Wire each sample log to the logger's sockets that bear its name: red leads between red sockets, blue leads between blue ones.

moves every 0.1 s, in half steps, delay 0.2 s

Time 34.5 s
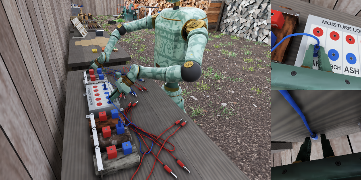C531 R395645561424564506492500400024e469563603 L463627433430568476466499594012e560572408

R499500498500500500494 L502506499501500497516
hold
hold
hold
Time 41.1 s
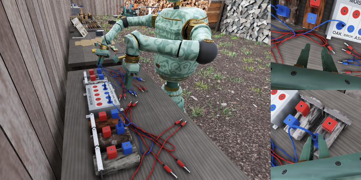C531 R429619536475577441408500539012e475550627 L489597419483598494466500594028e567547401

R502538499
hold
hold
hold
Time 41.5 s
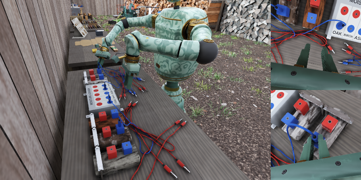C531 R429622536475576441408500539012e475552627 L489597418483598494466500594028e567547401

R502518499 L496502502501508493500
R502506499506500498516e495490493 L496504506504520488500
R502504499 L495506515505534481500
L495508526505544474500
L496510536503548471500
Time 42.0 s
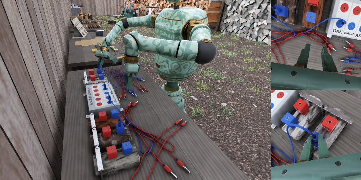C531 R429622536475577442408500539029e474551626 L488598419489599497476500597028e563548402

L494516548501548471500
L491522558497548473500
R502496504 L490526565495550472500
R507482512 L488530572493550473500
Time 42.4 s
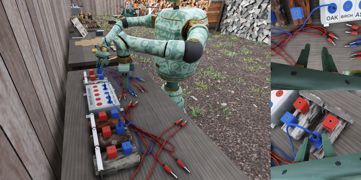C531 R429622535475578442408500539028e474551626 L487600428509600499510500599028e549548407

R515466526502498499500 L488532576491548473500
R532452545513496495500 L490534580487548475500
R550446559526494489500 L490536582486548476500
R571454562541492483500 L490540582482550477500
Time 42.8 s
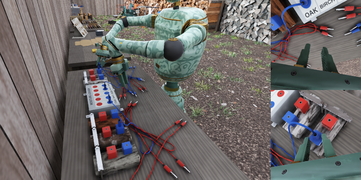C531 R431618539476579444408499538028e477547631 L484607443527595487545499589028e532550419

R590468560552488479500 L488542581481550480500
R602480558556488479500e495446487 L488542576480548482500
R612484556559488480500e487440475 L489544574480548482500
R613488555558488483500e487444462 L491544567479550485500
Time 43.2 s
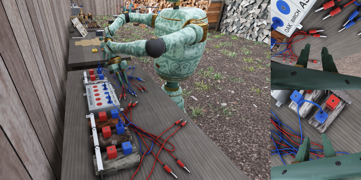C531 R446609552489594469405500532028e479536634 L482616460533587463574500567028e517553438

R616488552558486483500 L492542560476550488500e468522595
R615494552560488484500 L496546549474550489500e475518591
R609496550563488485500 L494546537475548491500e485524580
R600498549562488487500 L495540526481538495500e497532555
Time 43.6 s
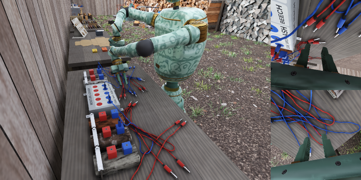C531 R470607564501600508403499523028e475525625 L480625473525575439593500537028e510559458

R592498549562486487500 L498530516487528499500
R574500549563488489500 L500516506492514501500
R558500547562488492500
R537500537550490495500 L500500500500500500500
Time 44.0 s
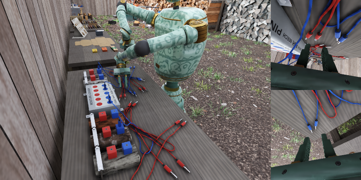C531 R489606575506586551401499513028e470517601 L479633478510565424599499512028e509564467

R522500528535492496500
R511500515518496497500
hold
R501500502502500499500
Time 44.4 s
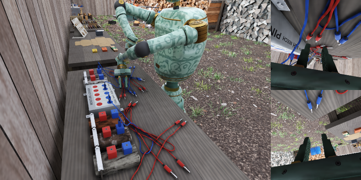C531 R496606582504565576400499507028e470518584 L479633478510564424599500512028e509564467

hold
L503502497500500500494
L508514482500502500500
L512528467500504500497
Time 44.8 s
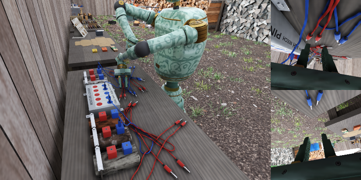C531 R496607583505564577400500506028e470518584 L479633478510564424599500512027e509564467

L513536462501504502500
L511536469501504502500
L508532482500502500500
L502524490
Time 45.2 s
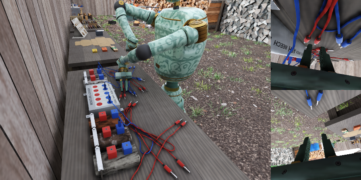C531 R496607583505564577400500506028e470518584 L481639472507565424600500510019e512569461

L500514496
hold
hold
L501500502500500500481
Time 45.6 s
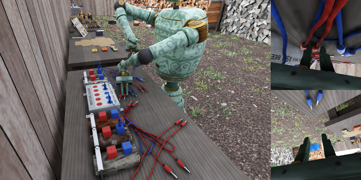C531 R496607583505564577400500506028e470518584 L482644470507564424600500509019e513572460

hold
hold
L502500499
hold
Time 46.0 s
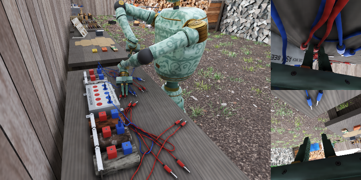C531 R496607583505564577400500506028e470518584 L482644470507564424600500509012e513572461

hold
L500484500
L496466502503498501500
L491438504509494501500
L484418509516490502500e487440473
L474408515526482505500e493436466
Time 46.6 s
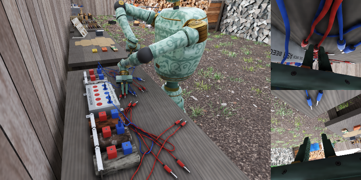C531 R496607583505564577400500506028e470518584 L481639470507566425600500510012e512566458

L463410520535476507500
L450416525542474508500
L441422531544472512500
L434430534545470514500
